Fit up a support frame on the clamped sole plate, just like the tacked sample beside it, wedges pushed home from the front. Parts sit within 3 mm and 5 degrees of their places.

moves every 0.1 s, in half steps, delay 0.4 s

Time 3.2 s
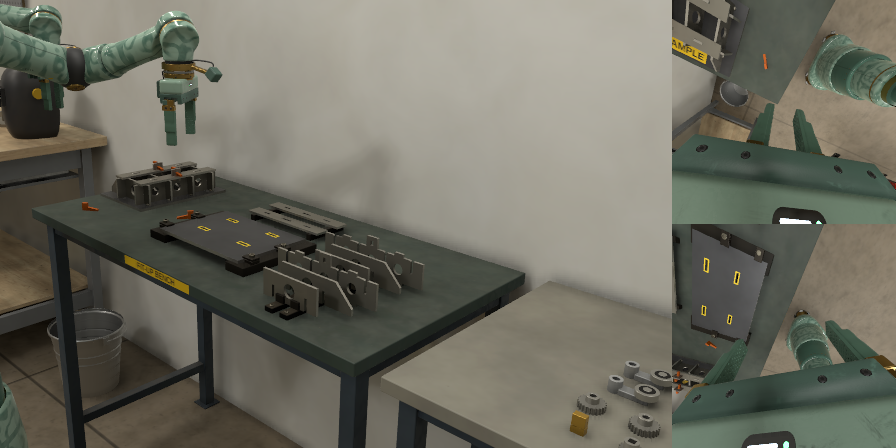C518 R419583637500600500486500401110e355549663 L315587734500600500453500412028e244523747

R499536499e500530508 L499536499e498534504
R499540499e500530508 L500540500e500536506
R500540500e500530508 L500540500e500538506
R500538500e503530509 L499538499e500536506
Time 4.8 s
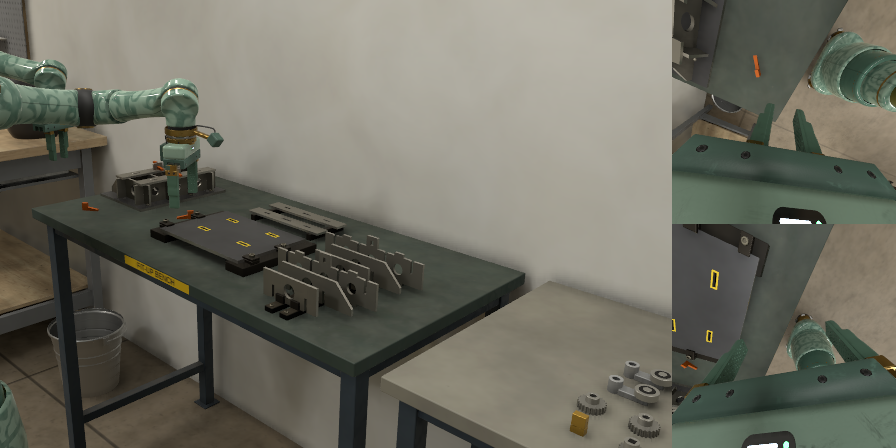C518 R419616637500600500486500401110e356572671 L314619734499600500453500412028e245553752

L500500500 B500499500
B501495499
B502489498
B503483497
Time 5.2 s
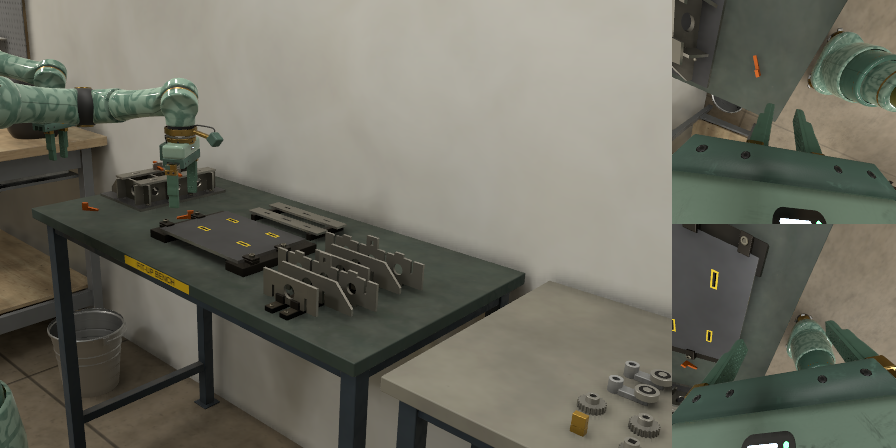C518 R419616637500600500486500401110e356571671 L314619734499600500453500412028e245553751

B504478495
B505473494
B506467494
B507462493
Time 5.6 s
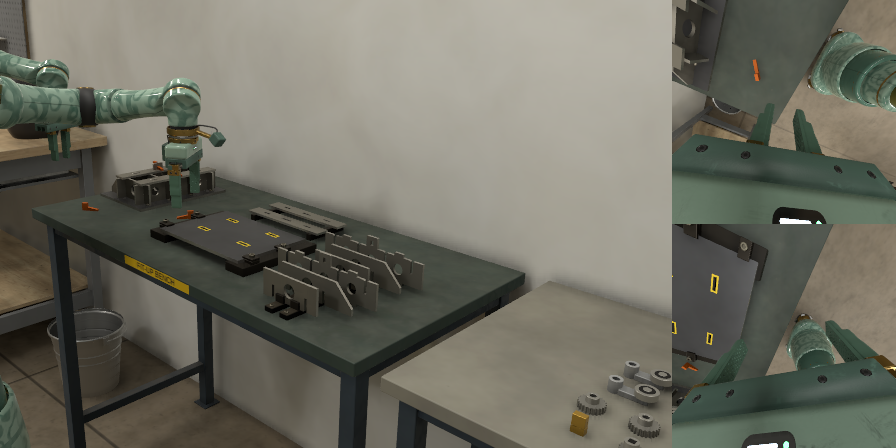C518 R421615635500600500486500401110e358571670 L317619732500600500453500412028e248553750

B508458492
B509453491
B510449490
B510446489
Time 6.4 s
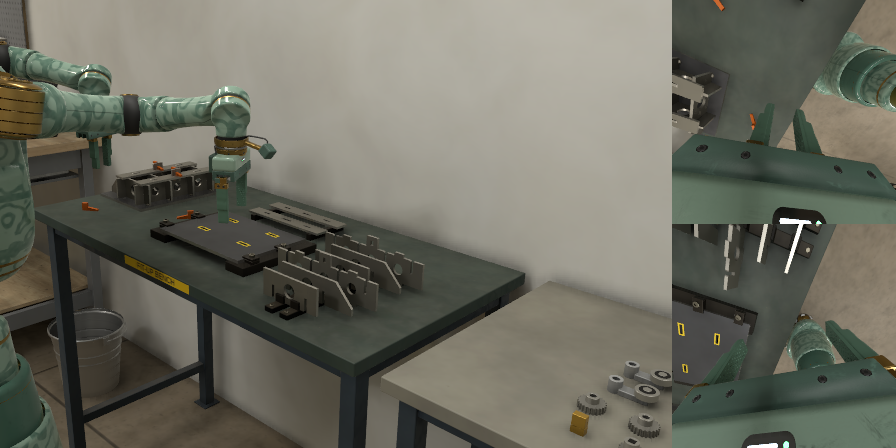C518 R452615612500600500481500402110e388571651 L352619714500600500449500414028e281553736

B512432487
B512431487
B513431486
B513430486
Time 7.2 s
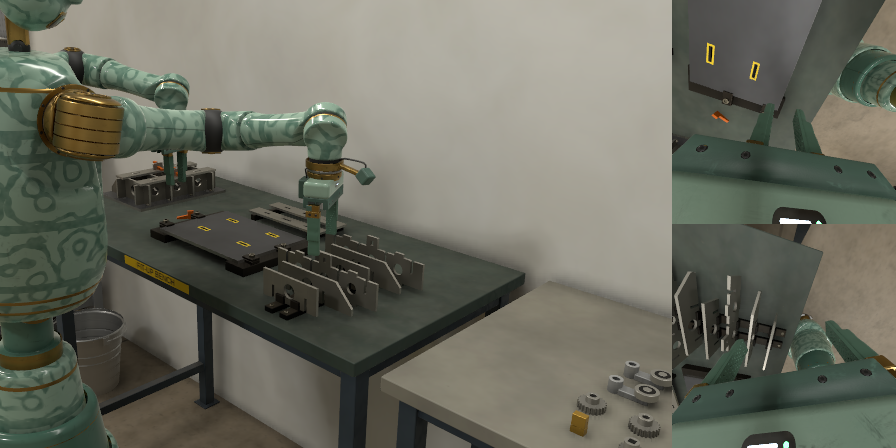C518 R500616569500600500474500404110e439571614 L409619679499600500442500418028e339553707

B512434487
B512436488
B511440488
B510443489
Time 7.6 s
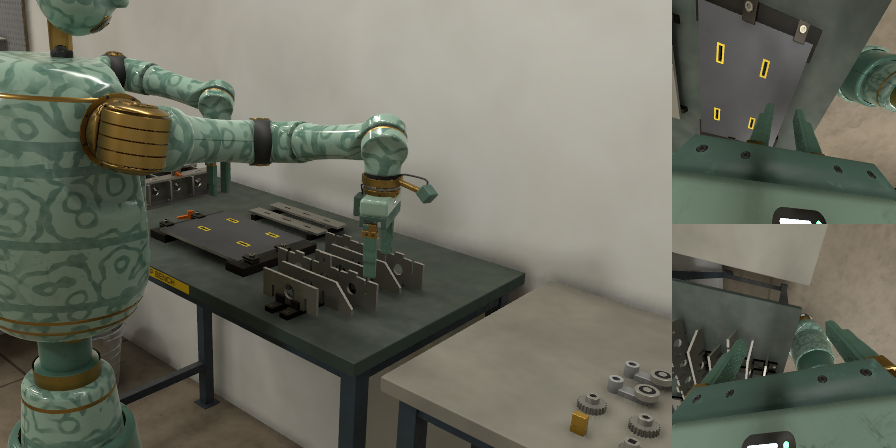C518 R525616545500600500470500405110e465571592 L438619658499600500439500421028e369553690

B510446490
B509449490
B508454490
B508459492
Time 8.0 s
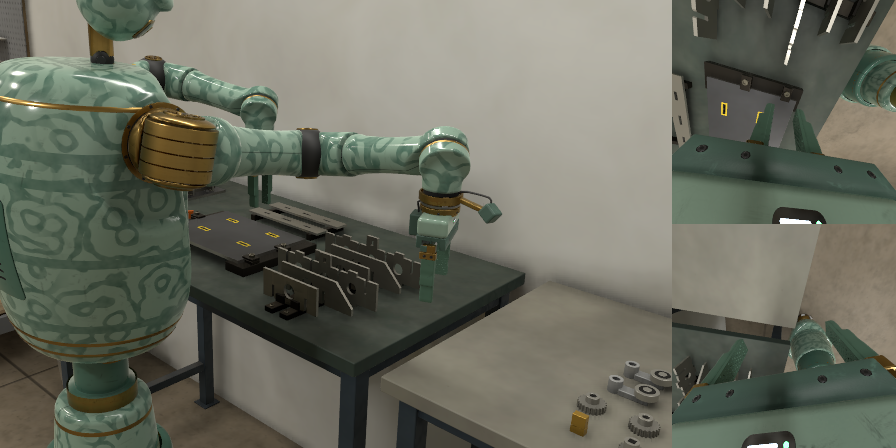C518 R546616523500600500466500406110e489571572 L463619639499600500436500423028e396553673

B507463493
B506468494
B505473495
B504479496
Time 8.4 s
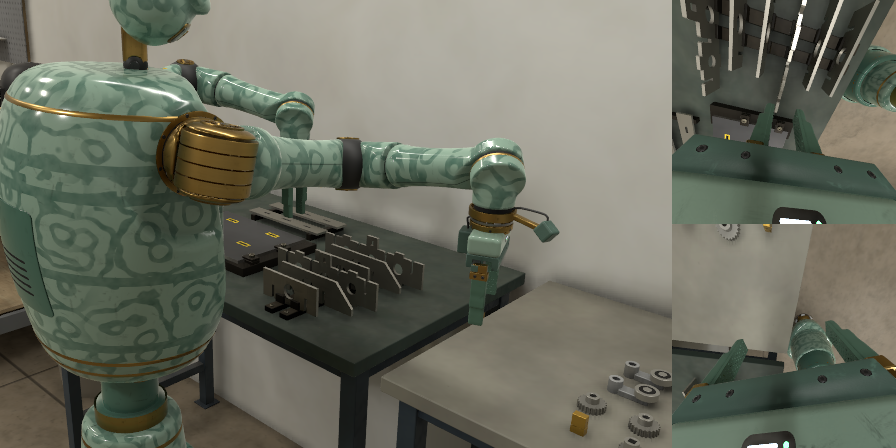C518 R562616505500600500463500407110e507571555 L483619624499600500434500425028e417553659

B503484497
B502489498
hold
hold
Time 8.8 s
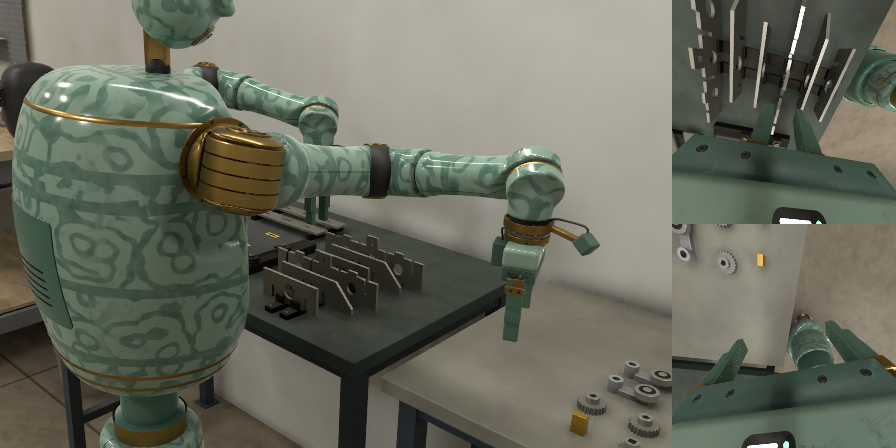C518 R571616494500600500462500408110e518571544 L494619614499600500432500426028e430553649

hold
hold
hold
L501518499
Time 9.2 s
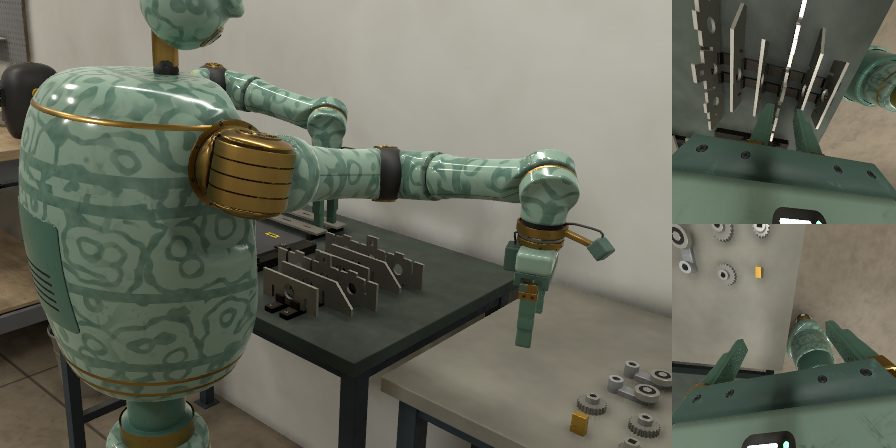C518 R574616491500600500461500408110e522571540 L497619611499600500432500427028e435553646

L500540500
L500558503
L501564501
L500560500
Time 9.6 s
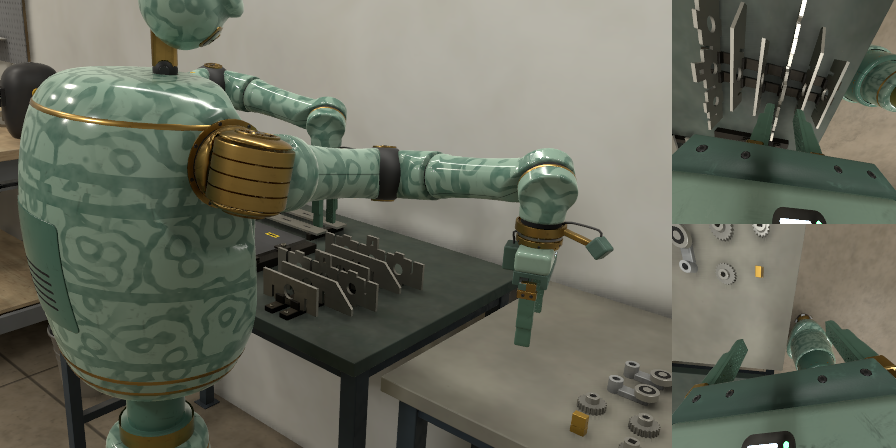C518 R574616491500600500461500408110e522571540 L497620611500600500432500427028e435553646

L500550500
L500544500
L500542500
L499538499
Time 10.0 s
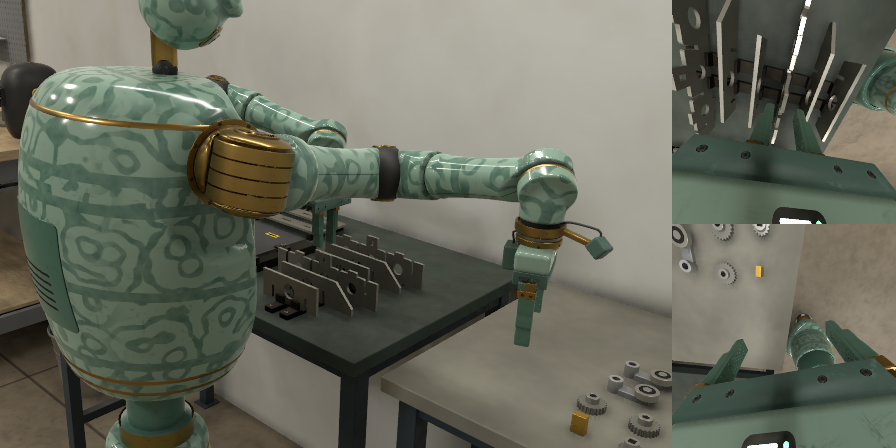C518 R573616491500600500461500408110e522572540 L497632611499600500432499427028e436559646

L499532499
L500518500
hold
hold
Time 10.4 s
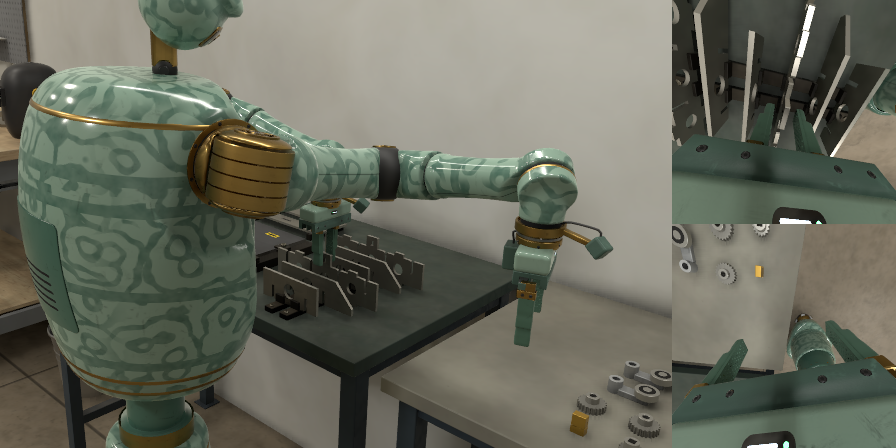C518 R573616491500600500461500408110e522571540 L497642611499600500432499427028e437565645

L497498500501500499472
hold
hold
hold
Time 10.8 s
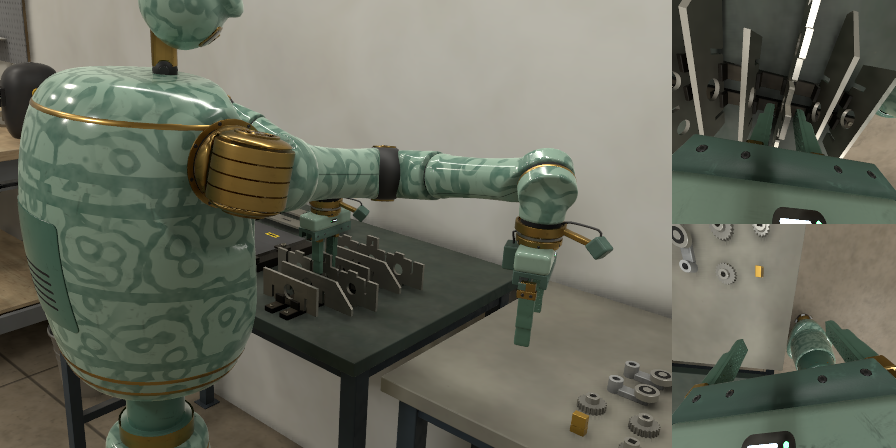C518 R573616491500600500461500408110e522571540 L498646611499600500432500427028e437568644

hold
L500500500
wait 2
L500476500
L500448500
L496416504499500499500
L486396511
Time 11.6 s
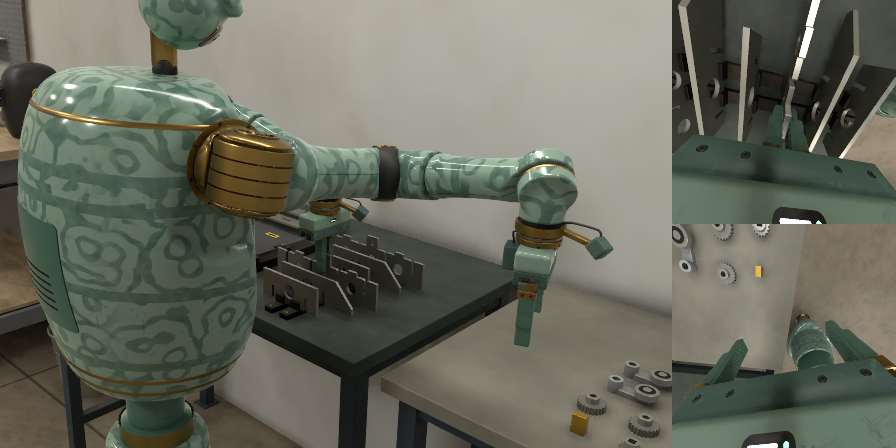C518 R573616491500600500461500408110e522571540 L497645611500600500432500427006e437568644

L467400532
L446424554
L432456571
L425480580
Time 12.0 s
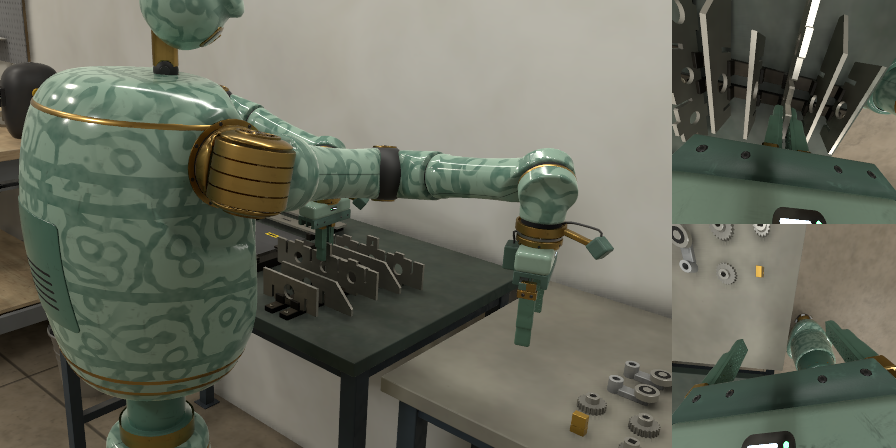C518 R574616491500600500461500408110e522571540 L497637612500600500432500427006e435563646

L420490585
L420494582
L420494582
L420494582501498501500
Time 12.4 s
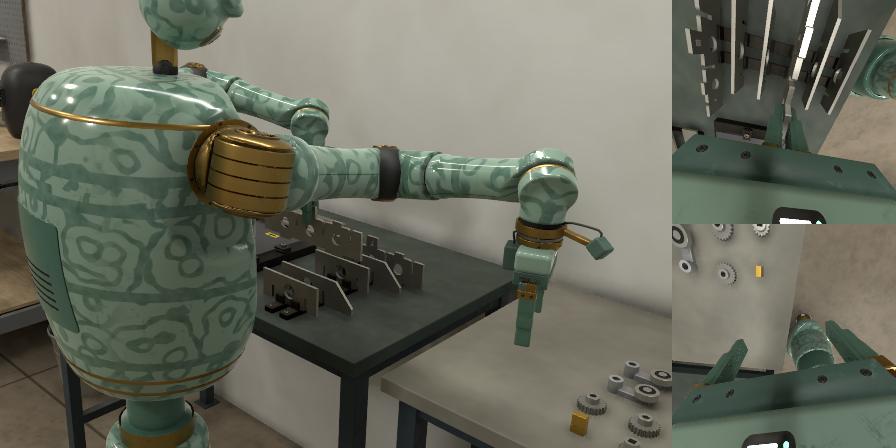C518 R574616491500600500461500408110e522571540 L487621622500600500432500427006e421553651

L422494583
L422494583
L420494582
L420494585
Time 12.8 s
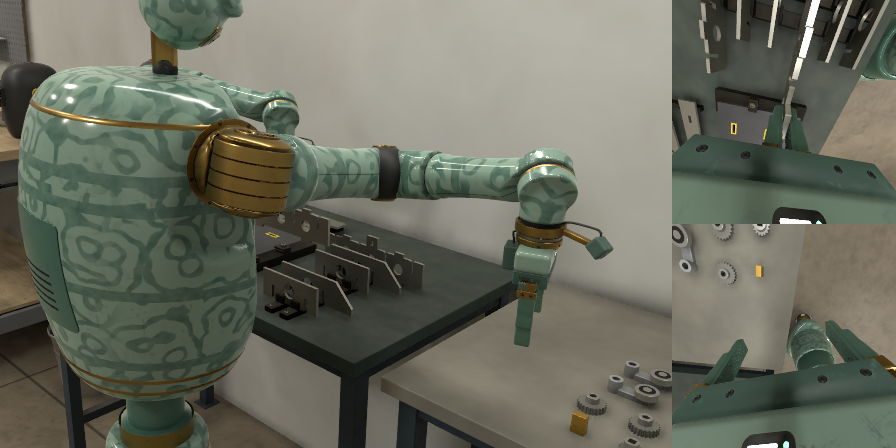C518 R573616491500600500461500408110e522571540 L470621640500600500432500427006e400553654

L422494583
L422496580
L428504575
L438516565
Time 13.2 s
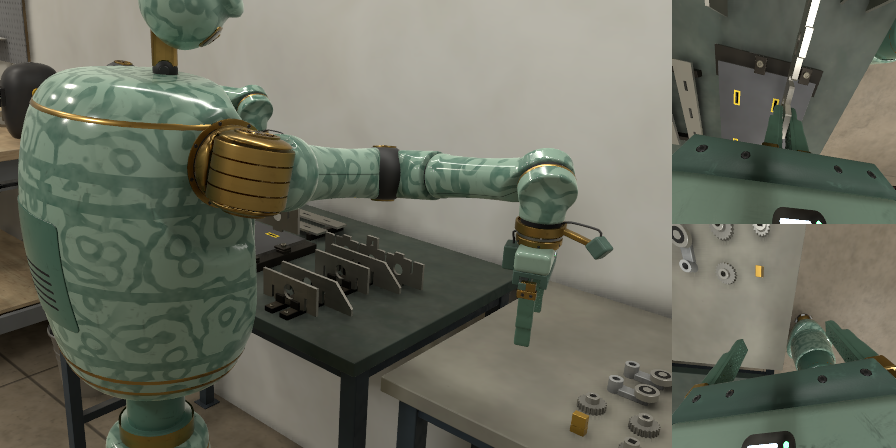C518 R573616491500600500461500408110e522571540 L454621658500600500432500427006e382554651

L461532540
L483542517
L497542503
L500534500
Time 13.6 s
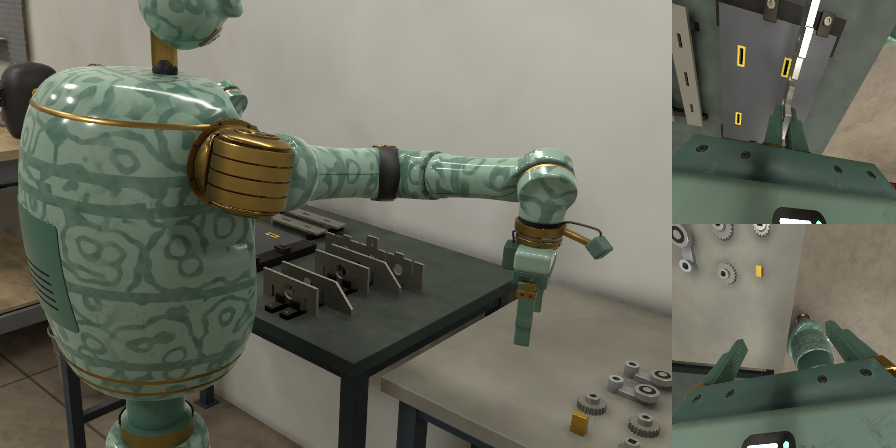C518 R573616491500600500461500408110e522571540 L438622675500600500432500427006e371556648

L500522500
L499512499
hold
hold
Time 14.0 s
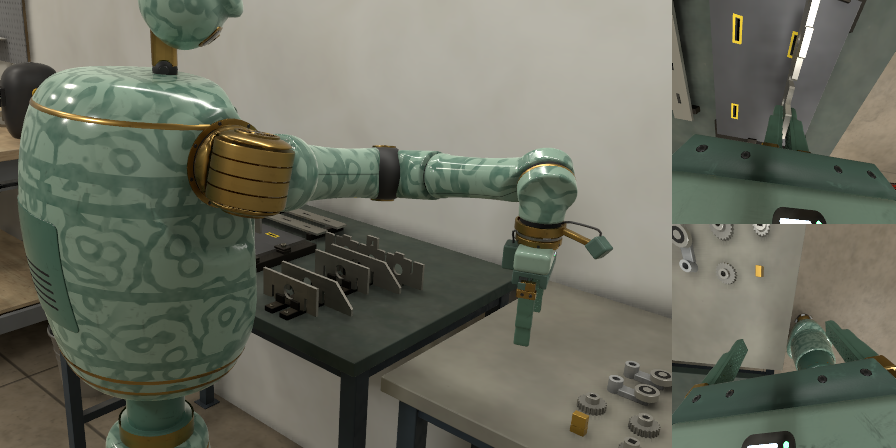C518 R573616491500600500461500408110e522571540 L432631681500600500432500426006e370558648

hold
hold
hold
hold
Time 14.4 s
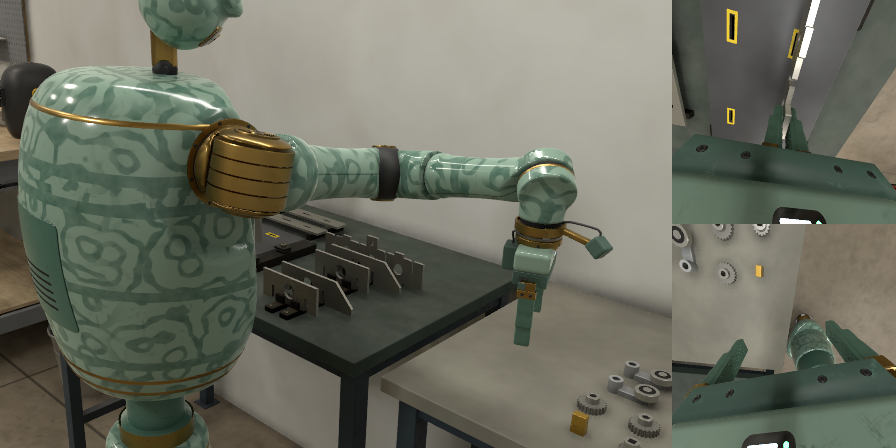C518 R573616491500600500461500408110e522571540 L432636681500600500432500426006e371559648

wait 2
L501496499
L503498500
L504502499499500501500
L504504499
L501504499
L499504499
L499506499
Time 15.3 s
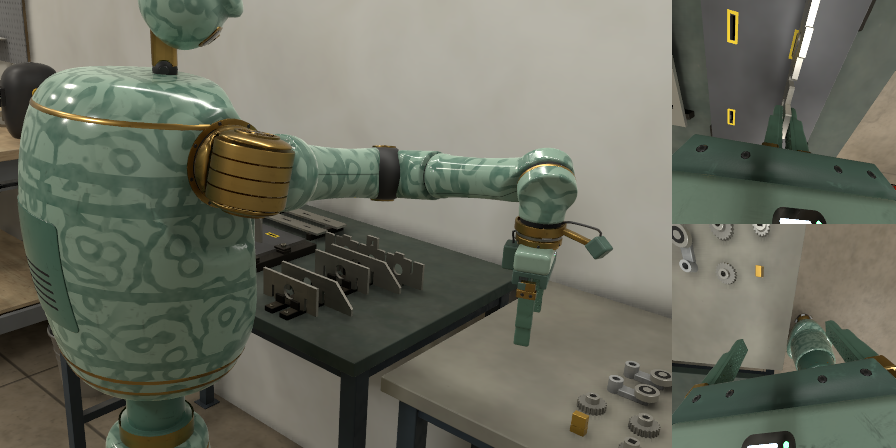C518 R573616491500600500461500408110e522571540 L433636681500600500432500426006e372559648

L499506499
L499504499
L500506497
L500506497
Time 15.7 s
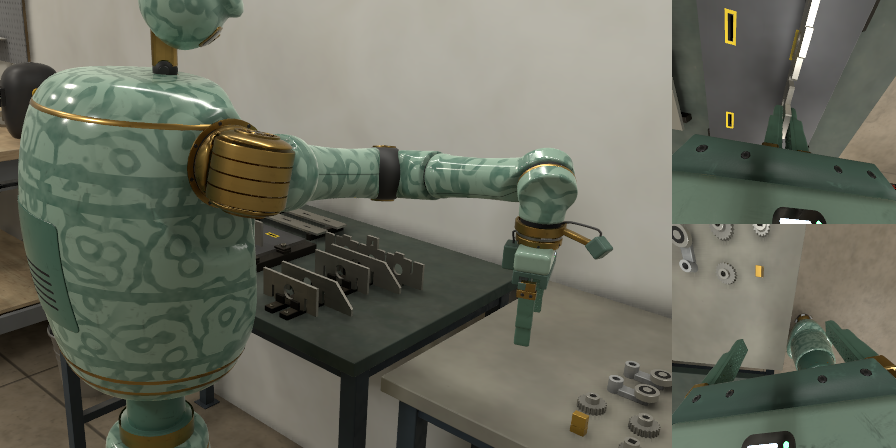C518 R573616491500600500461500408110e522571540 L433638681499600499432499426006e373559649

hold
hold
L500494500
hold
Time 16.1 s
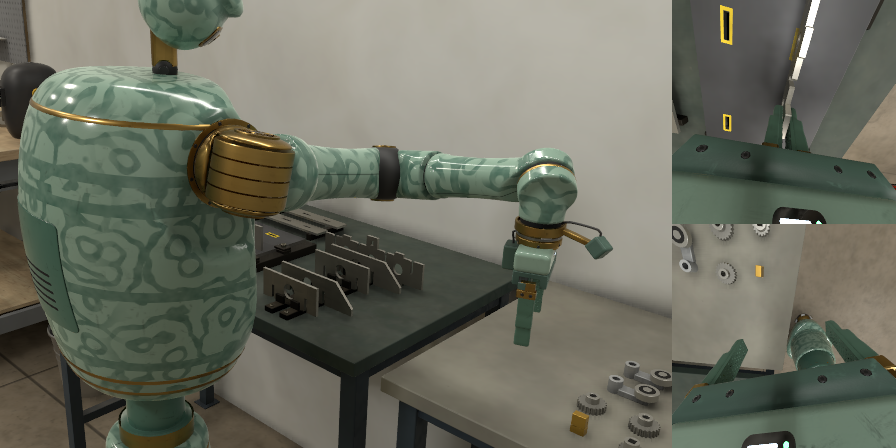C518 R573616491500600500461500408110e522571540 L433641681499600500432499426006e374560649

hold
hold
L501494499501500499516
L501500499
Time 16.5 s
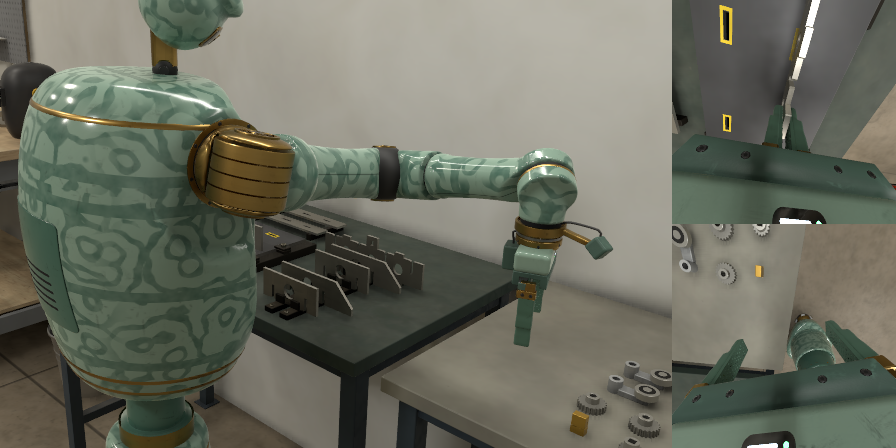C518 R573616491500600500461500408110e522572540 L433641681499600499432499427006e374560649

L499502499
L496488498
L499466499
L510444493
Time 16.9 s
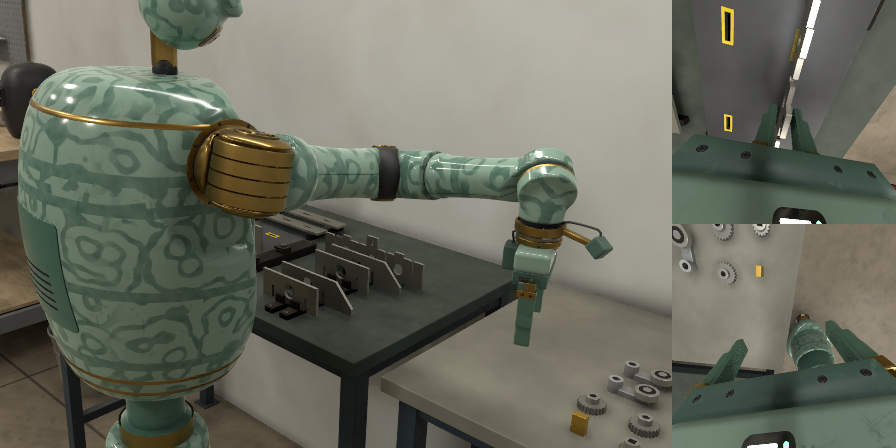C518 R573616491500600500461500408110e522571540 L433640681500600500432500427022e374560649

L526426486
L551440476
L581472464
L599494455
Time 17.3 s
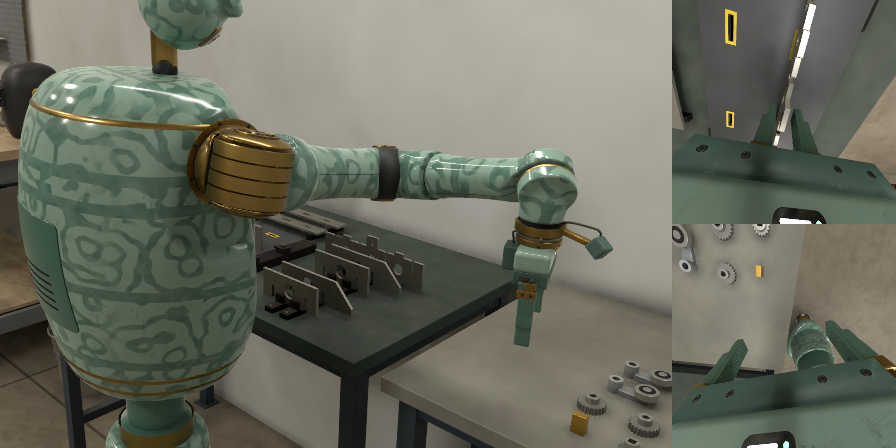C518 R573616491500600500461500408110e522572540 L433636681500600500432500426022e372559648

L601500453500500500503
L601498453
L601498453
L603498451e596496505
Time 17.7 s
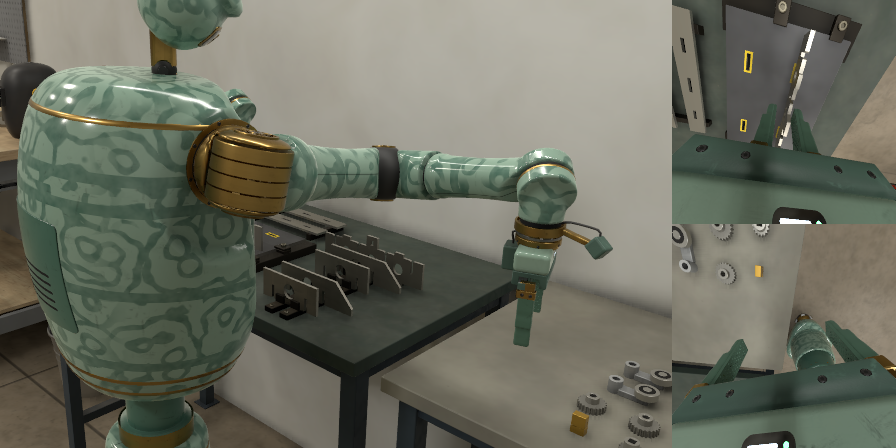C518 R573616491500600500461500408110e522572540 L447626675499600500432500427022e378557650

L603498454e595492498
L601498456e595498492
L599500453
L600498454
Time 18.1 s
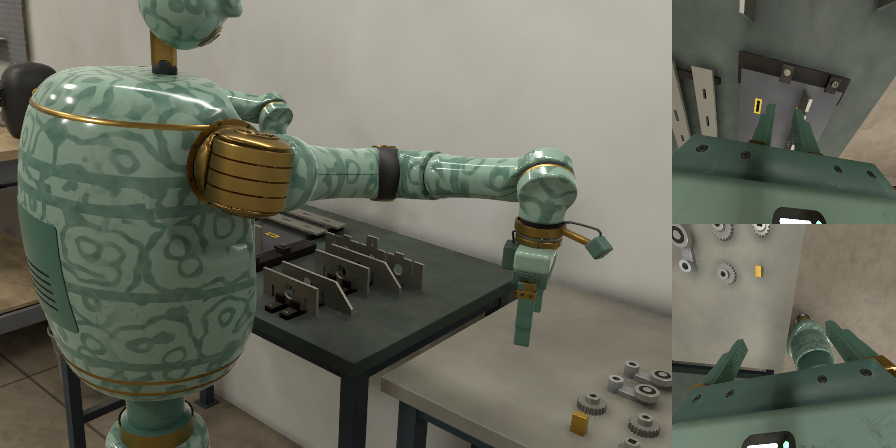C518 R573616491500600500461500408110e522572540 L471627664499600500432499426025e401556654

L603496454500500497503
L601498453
L601500453
L597504457
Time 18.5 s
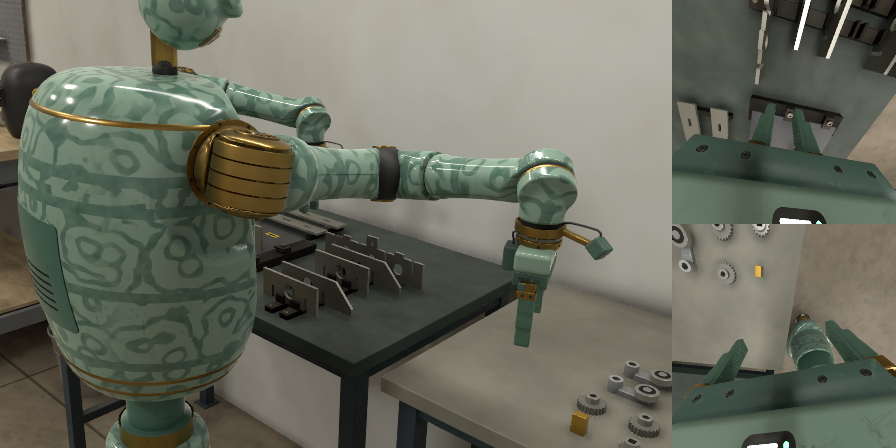C518 R573616491500600500461500408110e522572540 L490627655499600500432499426025e417556652

L589512459
L563522470
L533532485
L511526497
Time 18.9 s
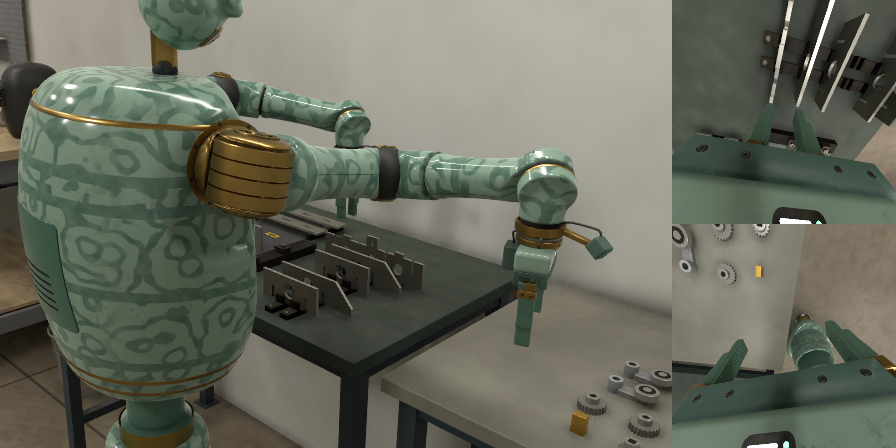C518 R573616491500600500461500408110e522572540 L513627645499600500432499426028e439558644

L501512501
hold
hold
hold
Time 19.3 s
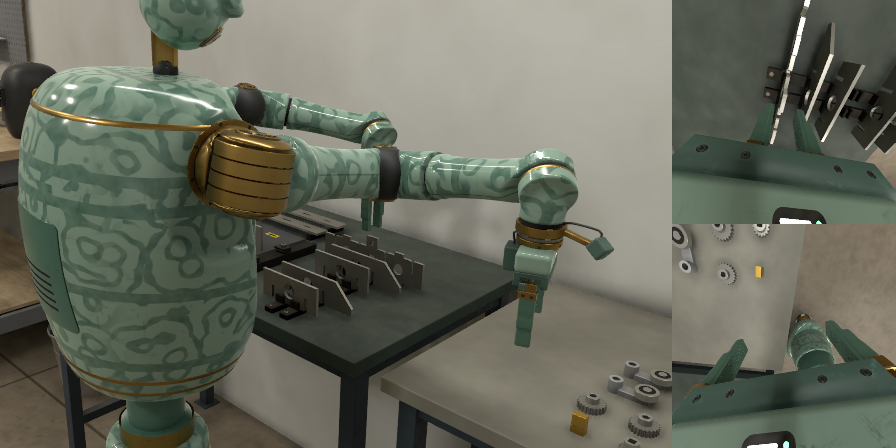C518 R574616491500600500461500408110e522572540 L524632640499600500432500426028e453562634

hold
L499500501
hold
L499498501
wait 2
L499502499
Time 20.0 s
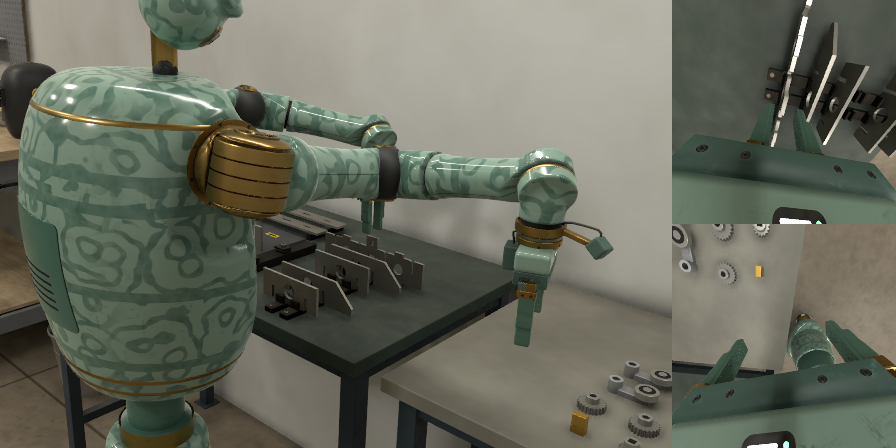C518 R573616491500600500461500408110e522572540 L524633640500600500432500427028e453563633

L501516499
L501532499
L500544500
L499546499
L499540499
L500528500
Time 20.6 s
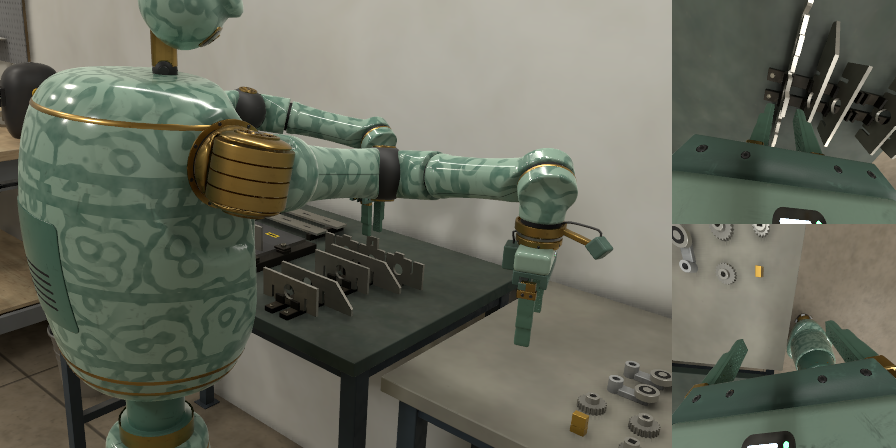C518 R573616491500600500461500408110e522572540 L524635640500600500432500426028e454563633

L500516500
hold
hold
L499498499500500500472
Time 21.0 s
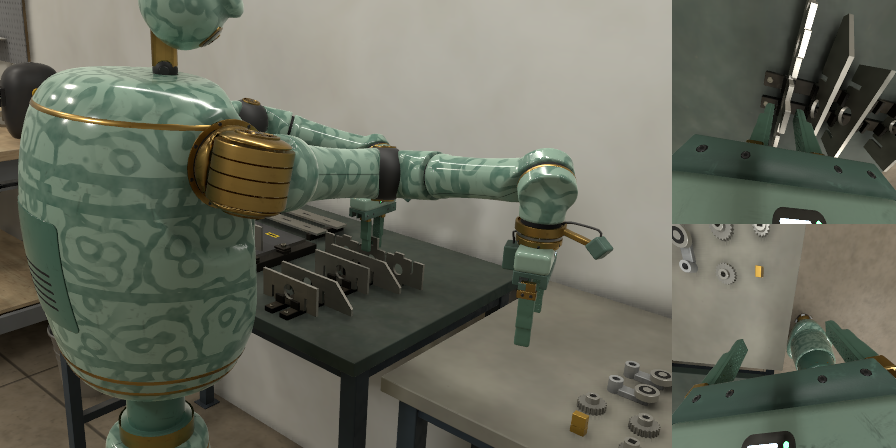C518 R573616491500600500461500408110e522572540 L524644640500600500432500427028e455569631

hold
hold
hold
hold
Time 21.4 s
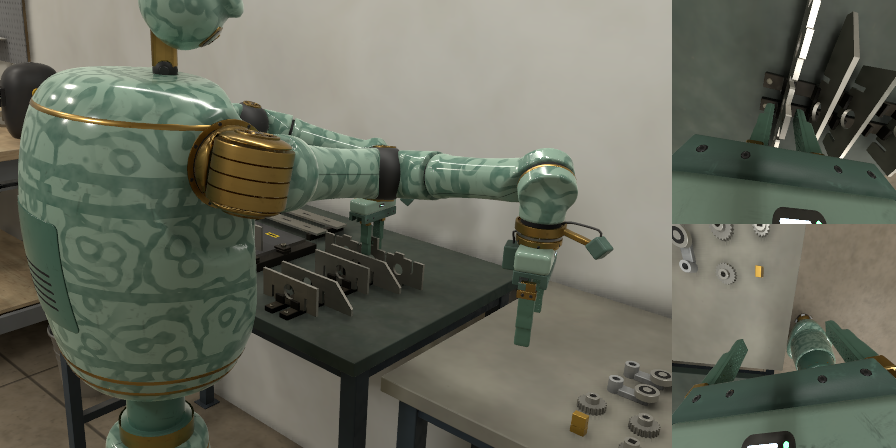C518 R573616491500600500461500408110e522572540 L524646640500600500432500427023e455570630

hold
L500474500
L499448501
L496414504
L484398510
L461400526
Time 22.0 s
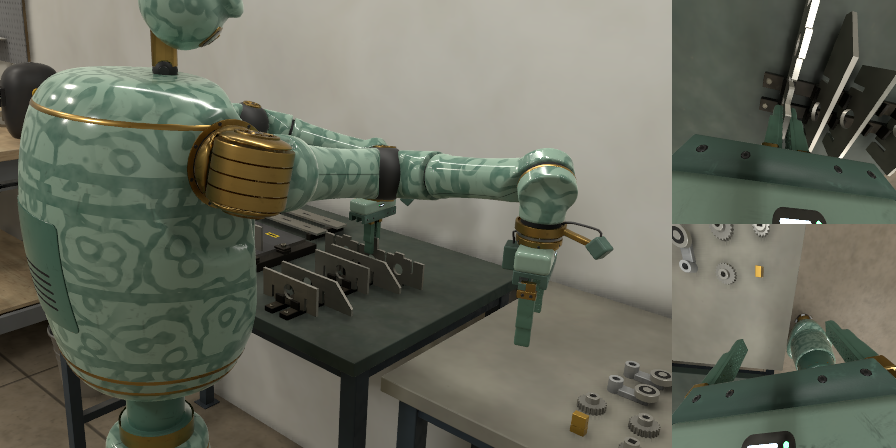C518 R573616491500600500461500408110e522572540 L524645640500600500432500427006e455570630

L438420545
L421452562
L412478567
L408490572
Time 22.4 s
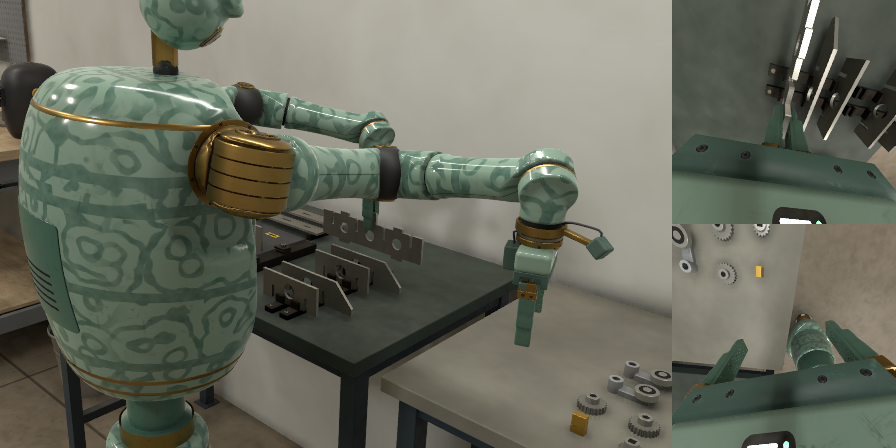C518 R574616491500600500461500408110e522571540 L522629642500600500432500427006e452561635

L409492570
L408492569
L408494569
L408494569
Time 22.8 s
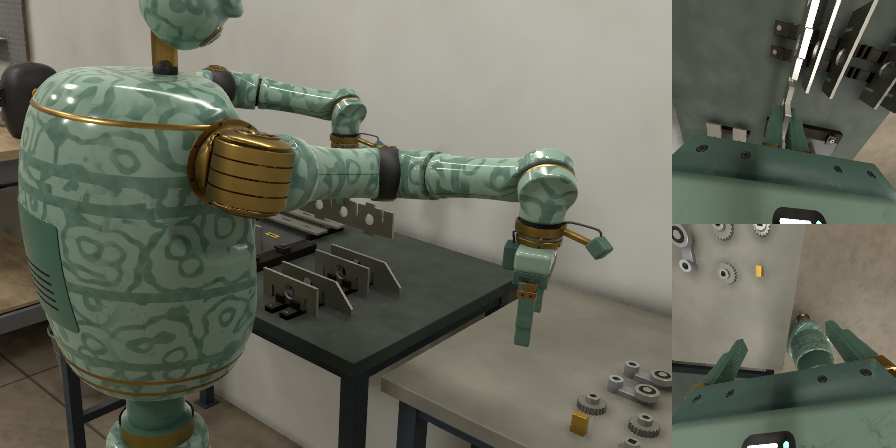C518 R574616491500600500461500408110e522572540 L505621655500600500432500427006e436554645

L409494570
L409494570
L408494569
L409492567
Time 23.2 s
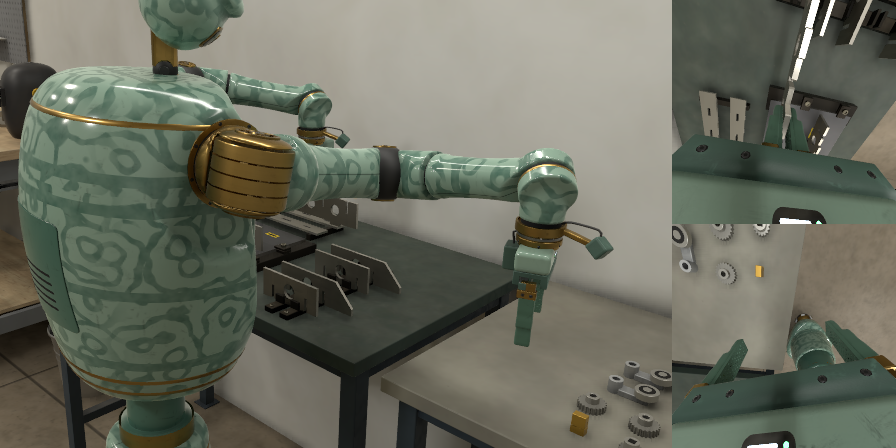C518 R573616491500600500461500408110e522571540 L486621670500600500432500427006e419553652

L411494566
L419504561
L431516552
L455532532
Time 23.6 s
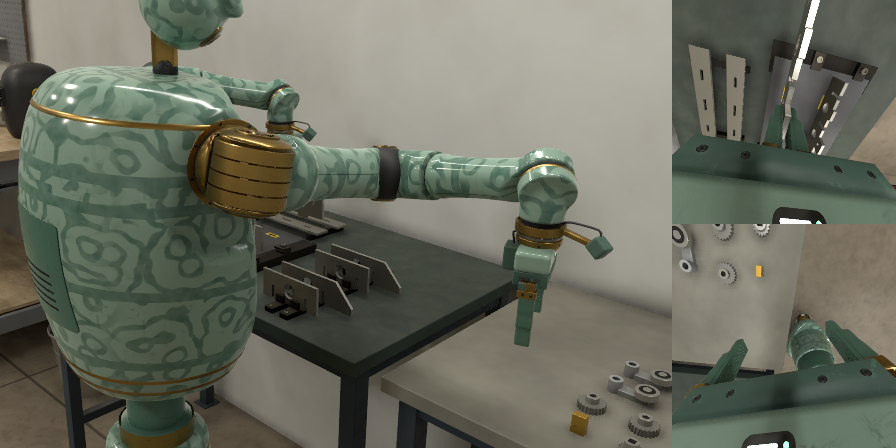C518 R573616491500600500461500408110e522571540 L467621685500600500432500427006e404553654

L481542512
L496542501
L501534499
L500522497
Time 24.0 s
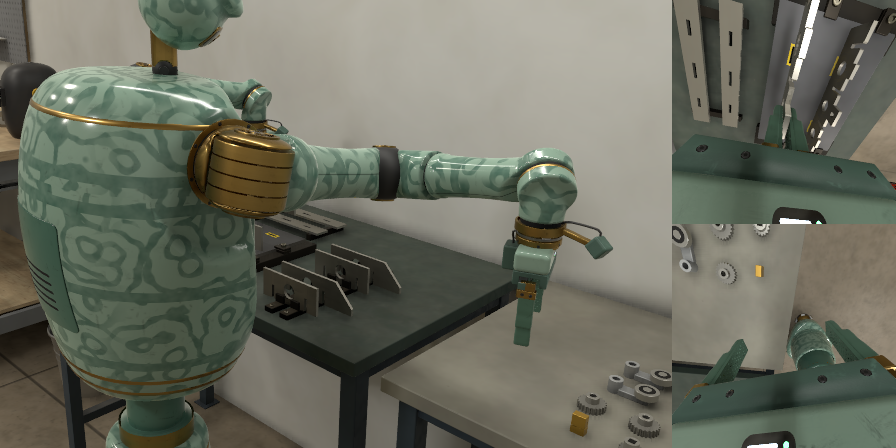C518 R573616491500600500461500408110e522571540 L450624698500600500432500427005e395555654

L499510499
L500500497
hold
hold
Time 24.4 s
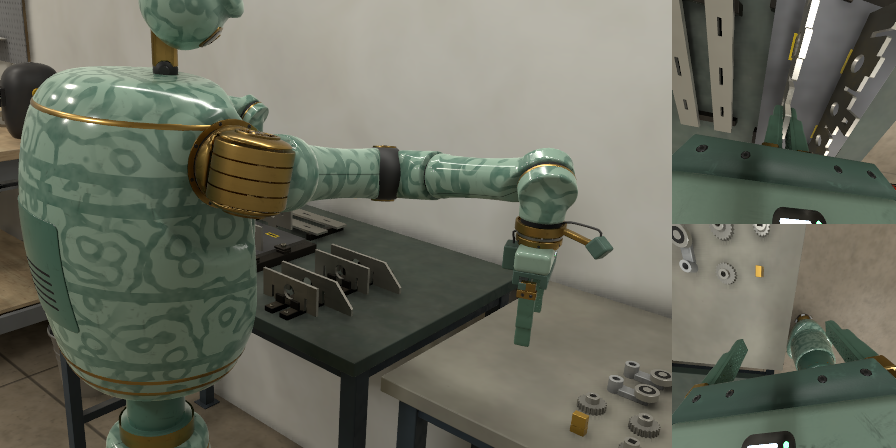C518 R574616491500600500461500408110e522572540 L449634699500600500432500426006e396559654

hold
hold
hold
L500494497
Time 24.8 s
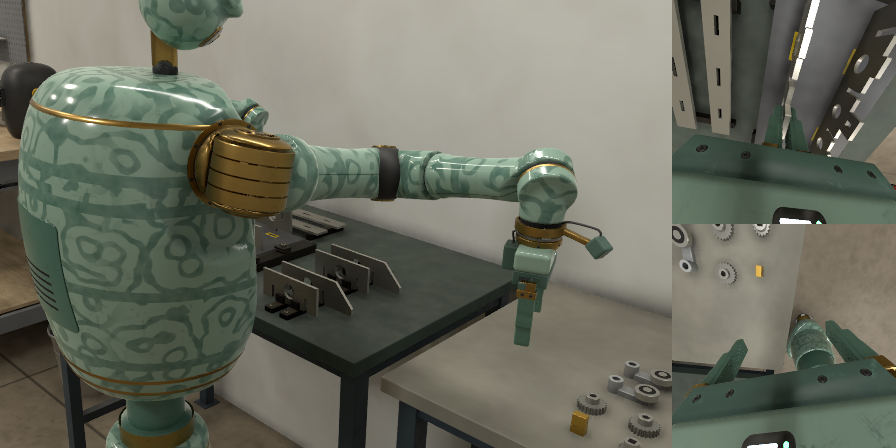C518 R573616491500600500461500408110e522572540 L449635699500600500432500426006e396560654

L500492494
hold
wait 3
L499494499
hold
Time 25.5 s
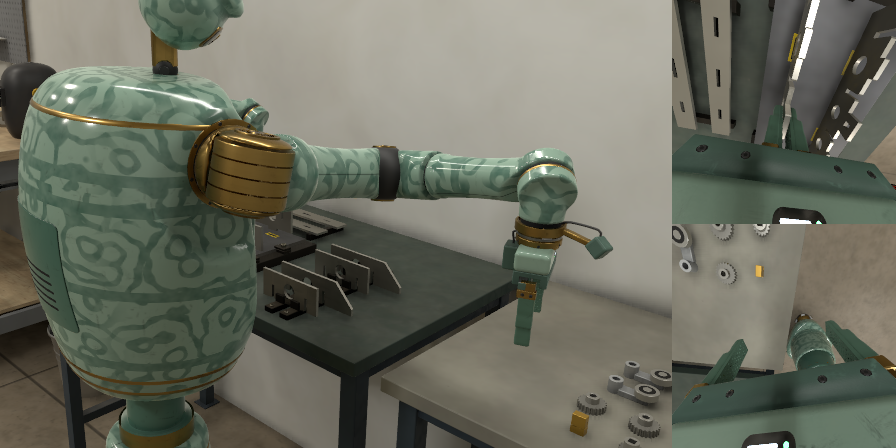C518 R573616491500600500461500408110e522572540 L450635698500600500432500427006e396560654

hold
L500496500
L499500501500502500500
L499502501
L499504499
L499504499
L499504499
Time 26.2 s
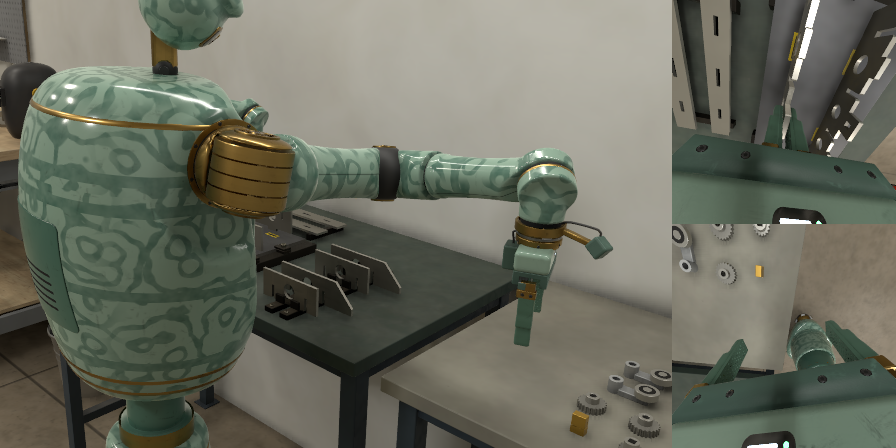C518 R573616491500600500461500408110e522572540 L449636699500600500432500427006e396560654

L499504499
L500504497
L500504497
L499506499500500500500
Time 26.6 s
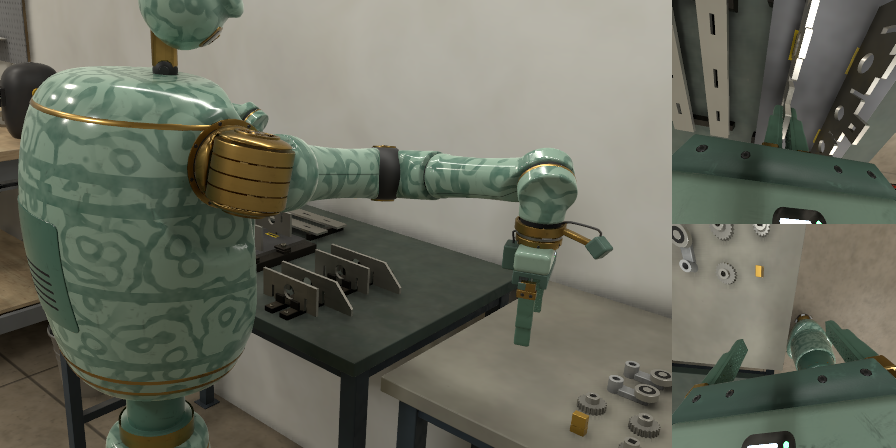C518 R573616491500600500461500408110e522572540 L449638699500600500432500427006e396561654

L499506499
hold
L499500499
hold
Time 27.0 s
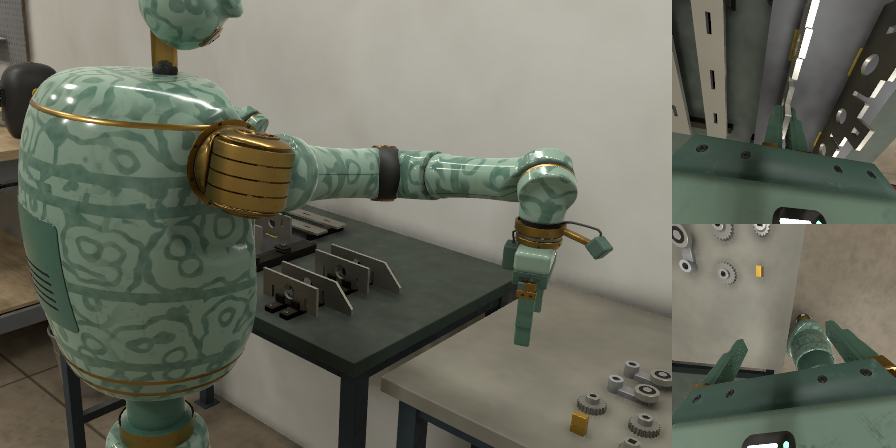C518 R573616491500600500461500408110e522572540 L449640699500600500432500427006e397562654

hold
L500494500
hold
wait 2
L499498499501500499516
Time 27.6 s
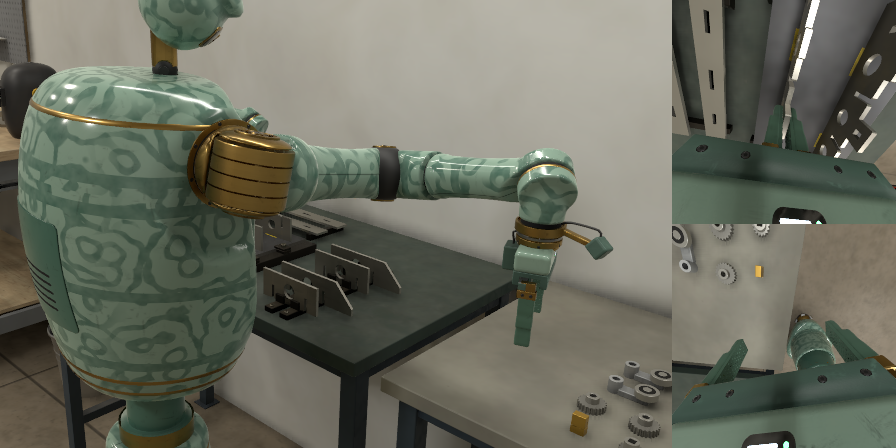C518 R573616491500600500461500408110e522572540 L449641699500600500432500427006e397563654

hold
hold
L500500500
L500496500
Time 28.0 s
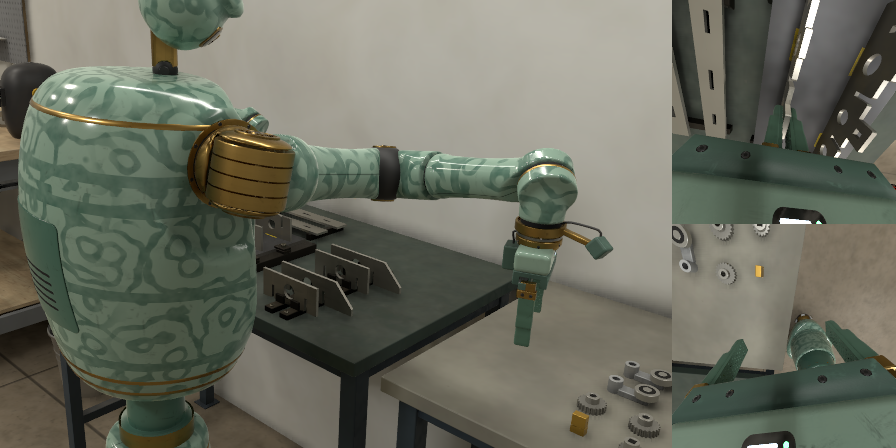C518 R573616491500600500461500408110e522572540 L449641699500600499432499427006e398563654

L499476499
L500454494499498501500
L503434483499488501500
L511428471500472500500
